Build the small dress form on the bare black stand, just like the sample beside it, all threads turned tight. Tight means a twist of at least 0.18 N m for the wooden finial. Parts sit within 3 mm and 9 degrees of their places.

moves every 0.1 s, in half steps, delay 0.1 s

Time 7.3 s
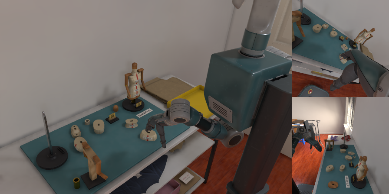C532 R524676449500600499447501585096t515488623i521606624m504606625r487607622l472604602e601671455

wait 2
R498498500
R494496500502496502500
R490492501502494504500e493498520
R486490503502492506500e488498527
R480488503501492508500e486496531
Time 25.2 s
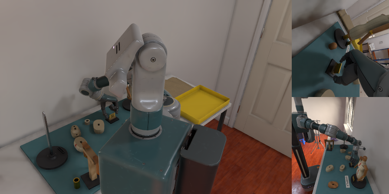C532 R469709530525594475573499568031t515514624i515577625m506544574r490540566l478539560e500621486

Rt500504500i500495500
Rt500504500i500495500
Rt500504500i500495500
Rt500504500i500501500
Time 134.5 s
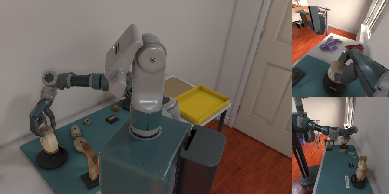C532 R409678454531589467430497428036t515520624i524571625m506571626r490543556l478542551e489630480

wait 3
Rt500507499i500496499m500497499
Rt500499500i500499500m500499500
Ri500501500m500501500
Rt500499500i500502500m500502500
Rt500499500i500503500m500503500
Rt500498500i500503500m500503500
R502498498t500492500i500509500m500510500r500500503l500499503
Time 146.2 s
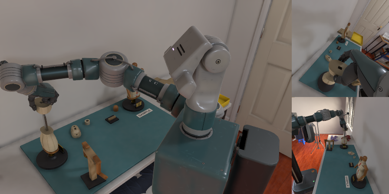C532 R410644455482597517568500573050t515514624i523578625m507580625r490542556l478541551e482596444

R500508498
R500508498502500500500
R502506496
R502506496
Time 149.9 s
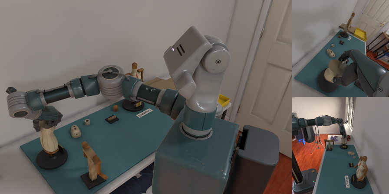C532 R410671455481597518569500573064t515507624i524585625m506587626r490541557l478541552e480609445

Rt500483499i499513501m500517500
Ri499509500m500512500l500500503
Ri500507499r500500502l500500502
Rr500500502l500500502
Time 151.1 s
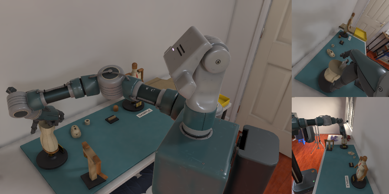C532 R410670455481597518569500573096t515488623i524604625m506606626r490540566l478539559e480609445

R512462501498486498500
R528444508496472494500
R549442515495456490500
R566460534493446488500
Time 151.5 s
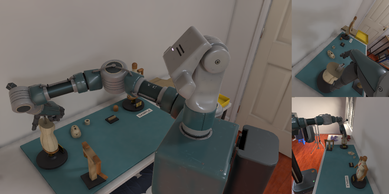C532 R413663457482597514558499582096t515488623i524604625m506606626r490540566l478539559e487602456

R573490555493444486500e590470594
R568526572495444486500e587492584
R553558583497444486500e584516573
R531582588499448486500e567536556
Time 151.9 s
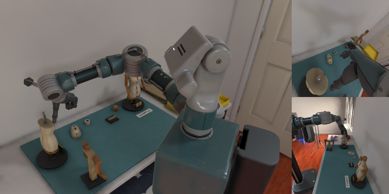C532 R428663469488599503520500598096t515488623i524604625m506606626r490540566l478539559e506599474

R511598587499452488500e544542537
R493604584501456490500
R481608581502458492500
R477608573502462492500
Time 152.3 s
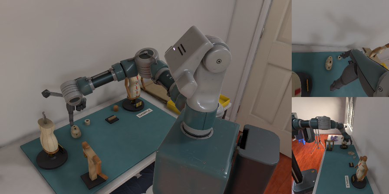C532 R430681485495600499489500599096t515488623i524604625m506606626r490540566l478539559e512606479

R478602561502466494500e488556493
R483584541502474498500e487546491
R491560521502484500500e487538491
R496536506502492500500e489522491
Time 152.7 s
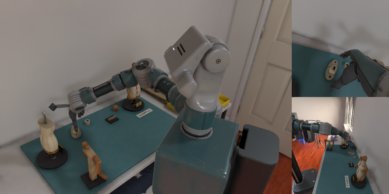C532 R426702499500600499465501594096t515488623i524604625m506606626r490540566l478539559e511617479

R498512500e490508493
Re496510498
hold
hold
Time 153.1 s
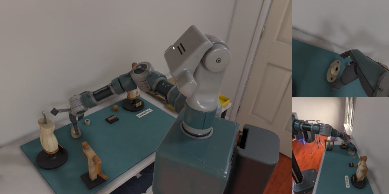C532 R426707500500600500461500592096t515488623i524604625m506606626r490540566l478539559e510620478

hold
hold
R500512496i500501500m500499500
R502526496
R502534496
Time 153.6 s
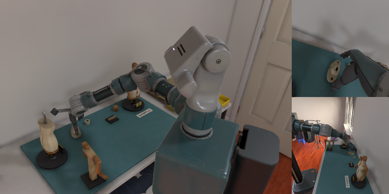C532 R426709500500600500462500592096t515488623i524605625m506606626r490540566l478539559e510622478

R500530498500502500500t500501500
R500520498
R502512496500500500500
hold
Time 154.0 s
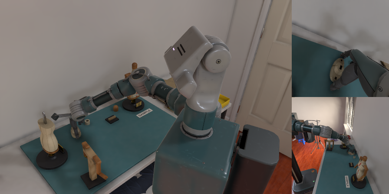C532 R425715500501600500462500593096t515489623i524605624m506605626r490540566l478539559e508625476

R502500498
hold
hold
hold
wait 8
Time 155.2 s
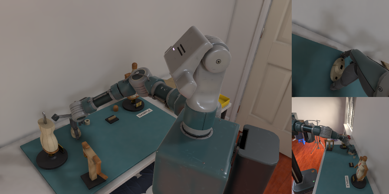C532 R426715500501600500462500592096t515489623i524605624m506605626r490540566l478539559e508625476

Rt500503501i500497501
Rt500510501i500493501m500496500
hold
Ri500495500m500496500
Rt500500501i500501500m500496500
Rt500499501m500495500
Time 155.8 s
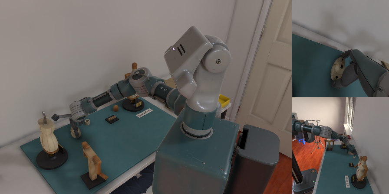C532 R426715500501600500462500592089t515497624i524600625m506601625r490540566l478539559e508625476

hold
Rt500503500i500498500m500501500
Rt500509501i500495501m500498500r500500499l501500499
Rt500515501i500493501m500495500r500500497l501500497
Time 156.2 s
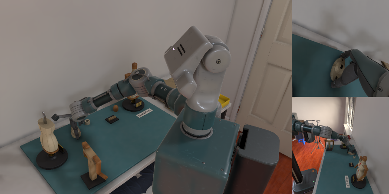C532 R426715500501600500462500592089t515496625i524599625m506600625r490540566l478539559e508625476

Rt500515501i499493501m500492500
R502494496i499492501m500492500r500500497
R502488496i499491501r500500497l501500498
R502472496500498500500t501514501l501500498e502482504
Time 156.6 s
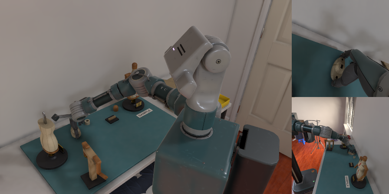C532 R426715500501600500462500592086t515498625i524599625m506599625r490540562l479540556e509625477

R504454496500496500500i499492501r500500497l500500498e511472511
R508422493500492500500r500500497l500500498e527454520
R515392487500488500500e538440526
R515370481500486500500r500501498l500501498e547432525
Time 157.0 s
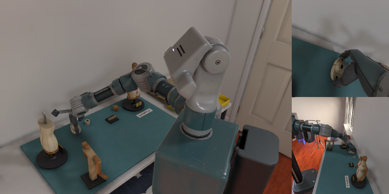C532 R427703499500600500458500591086t515498625i524598625m506599625r490540559l479540554e514615481

R514368471500486500500e541438519
R503372458500486500500e528440508
R491378445500486500500r500501498l500501499e510446499
R478386432500486498500e495452490
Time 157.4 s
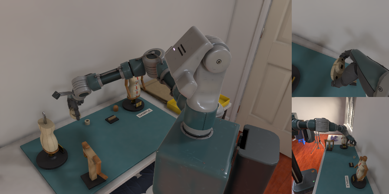C532 R428675493500600500449500586086t515498625i524598625m506599625r490541558l479541552e521602483

R469396422500486498500e479454481
R461404411500486500500t500515501r499502499e466454472
R456410407500486500500e458458465
R454420405500484500500e452464461
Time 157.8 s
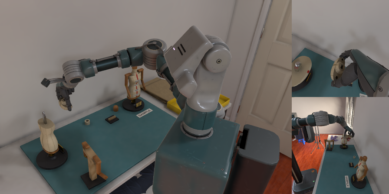C532 R422657479500600500441500581086t515498625i524598625m506599625r490542556l478541551e517594480

R452430403500484500500e452470459
R459458415500482500500e456482463
R466488434500482500500
R478516461498486500500
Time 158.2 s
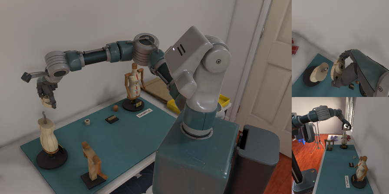C532 R411642458500600500431500572086t515498625i524598625m506599625r490543556l478541551e506588470

R489528479498490500500
R499522492
R502510494
hold
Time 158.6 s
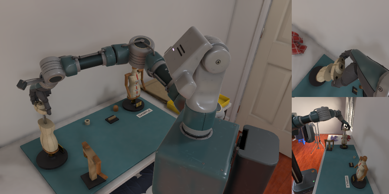C532 R409647454501600499426501568086t515498625i524598625m506599625r490543556l478541551e505590470

hold
hold
R500504498502502500500
R500508498504502498500
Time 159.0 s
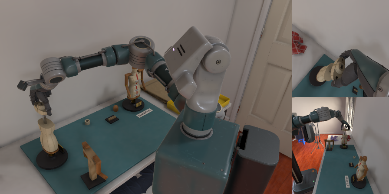C532 R409647454500600499427501568086t515498625i524598625m506599625r490543556l478541551e505590470

R500508496
R500506496
R502506498
R502506498
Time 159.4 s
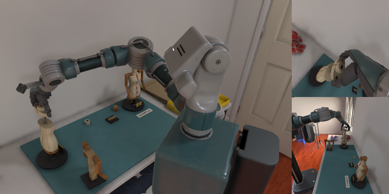C532 R409649454501600501427500569086t515498625i524598625m506599625r490543556l478541551e504591469

R502508498
R502510496
hold
hold
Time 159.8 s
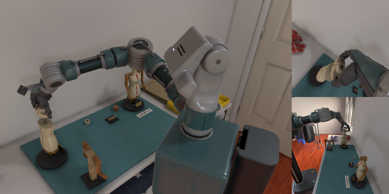C532 R409651454501600501427500568086t515498625i524598625m506599625r490543556l478541551e503592470

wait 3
R500506496
R500514496
R500524496
R500530496
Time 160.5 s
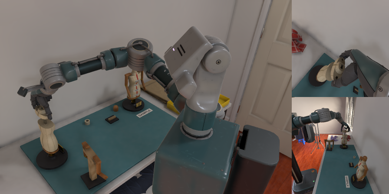C532 R409653454501600501427500569086t515498625i524598625m506599625r490543556l478541551e503593470

R502540496e492516499
R502544498e492516499
R502536498
R502526496
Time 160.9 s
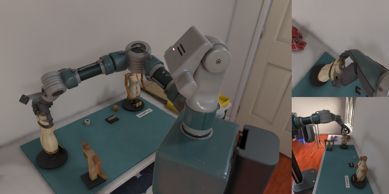C532 R409661454501600501427500569086t515498624i524598625m506599625r490543556l478541551e502595470

R502514496
hold
hold
hold
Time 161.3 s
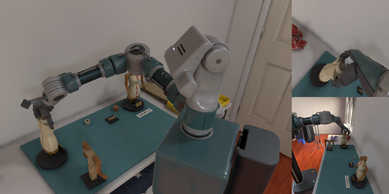C532 R409664454501600501427500569086t514498624i524598625m506599625r490543556l478541551e502597470

hold
Rt500507501i500496501m500496500
Rt501500500i500500501m500499500
Rt500499500i500501500m500501500
Rt500499500i500501500m500502500
Rt500498500i500502499m500503500
Rt500498500i500503500m500503500
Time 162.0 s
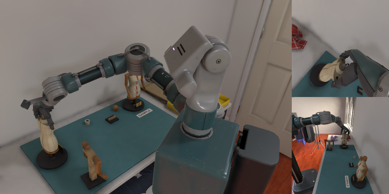C532 R409664454501600501427500569090t515495624i524600625m506601625r490543556l478541551e502597470

Rt500493499i500506499m500506500r500498504l500499502
Rr500499504l501498505
Rm500503500r500498507l500499504
hold
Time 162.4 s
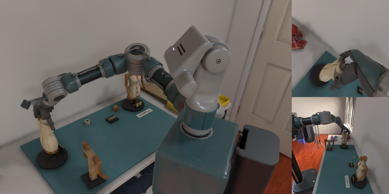C532 R409664454501600501427500569096t515488623i524606624m506606625r490541560l478540555e502597470

Rr500500503l500500502
Rr500500502
R500488498r500500502
R500470498r500500502l501500502
R502454496r500500502
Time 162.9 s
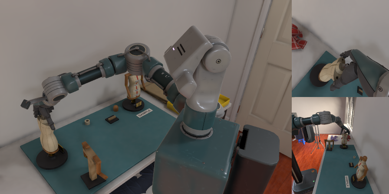C532 R409663454501600501427500569096t515488623i524606624m506606625r490541565l478540557e502596470

R502452496
R502462496l500500501
R500480498l500499501
hold
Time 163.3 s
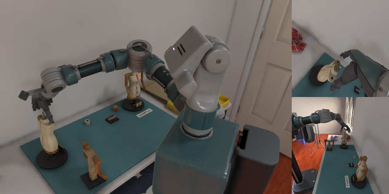C532 R409654454501600501427500569096t515488623i524606624m506606625r490541566l478540559e503593470

hold
hold
R506478492502494500500t500505501i500494501m500494500e506486500
R515456485502484500500t500511501i500489501m500488500e520476507
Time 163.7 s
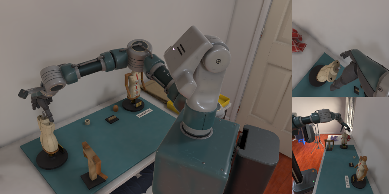C532 R409654454501600501427500568096t515488623i524606624m506606625r490541566l478539560e504592470

R536442470500470500500t500511501i500488501m500488500e539476520
R557446455498458500500t500512500i500488500m500488500e556480532
R578464445498446500500t500511500i500488500m500488500e570490540
R592490436500438500500t500512500i500489500m500488500e577504545
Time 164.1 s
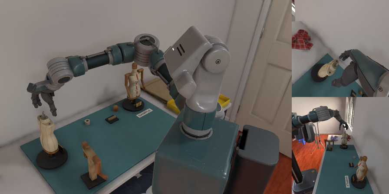C532 R418643447500600501413500549073t515503624i524590626m506591625r490541566l478539560e515587476

R602516432500434500500t500513500i500488500m500488500e579518545
R607532431498434500500t500501500i500499500m501500500
R608544433498434498500t501505500i500498500m500498500r500500499l501500499
R606552435498434498500t501500500i500497500m500498500r500499500l501500500
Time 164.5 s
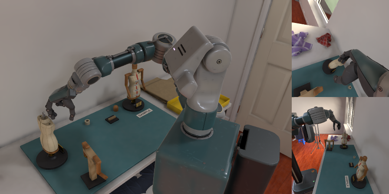C532 R437645436499600501400499509051t515514625i524579626m506580625r490541566l478539560e527590483

R604556436498432498500t500504500m500495500e563538524
R600562440498434498500t500504500i500495500m500495500e557536520
R583566449498444498500t500504500i500498500m500498500
R563568462498454498500t500510499i499496499m500496499r500500498l500501498
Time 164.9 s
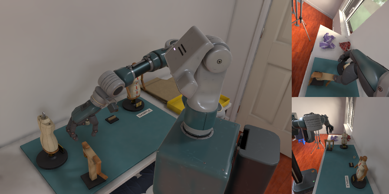C532 R461658422499600500410499457045t515517625i524576626m506577625r490540566l479539559e542600489

R535558478498470498500t500500499i500499500m500499500r500501500l500501500
R517544489500484498500t500499500l500500501
R504524494500492498500i500501500r500500501
R502508496i500501500
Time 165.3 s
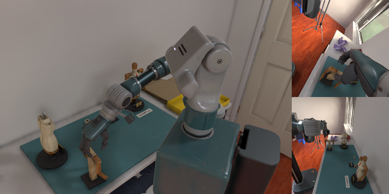C532 R467669418500600500419500441041t515519624i524574625m506575625r490541566l479539559e543605490

hold
hold
hold
hold
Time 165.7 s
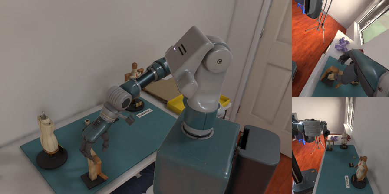C532 R467669418500600499420500440042t515518624i524575625m506575625r490540566l479539560e543605490

hold
hold
R498500498
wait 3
R502518496t500505500i500495500m500495500
